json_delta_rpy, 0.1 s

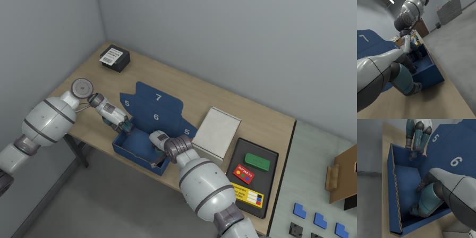R 678 -19 23, -1 1 -100, 58 82 0, 32, tips 23 21 153, 23 93 154, 9 54 93. L 671 150 67, 3 -29 -96, -7 95 -29, 14, tips 21 -34 152, 24 -80 153, 8 -58 82. Base. Camera 284 -232 987, 52 18 -84, 45 -89 8

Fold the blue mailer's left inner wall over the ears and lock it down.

{"right": {"position": {"x": -0.3, "y": -0.2, "z": 4.9}, "grip": 0.35}, "left": {"position": {"x": -0.4, "y": 0.3, "z": 19.3}, "rotation": {"roll": 2.6, "pitch": 0.2, "yaw": 1.1}, "grip": 0.27, "thumb": {"thumb_x": -0.1, "thumb_y": 1.6, "thumb_z": 0.4}, "index": {"index_x": -0.3, "index_y": -3.5, "index_z": 0.0}, "middle": {"middle_x": 0.0, "middle_y": 0.3, "middle_z": 1.6}}}
